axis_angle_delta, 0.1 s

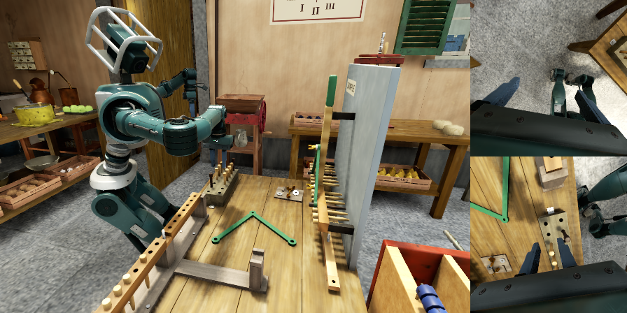R 362 -221 178, 0 0 -100, -88 48 0, 34. L 298 279 294, 0 0 -100, 0 -100 0, 110. Base. Camera 223 -1120 571, 21 91 -37, 97 -23 -1

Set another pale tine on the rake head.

right position: 2.4 3.7 -0.6; rotation: 0.49 -0.66 0.56 0.3
left position: 0.0 0.0 0.0
base: 0.0 0.0 0.0
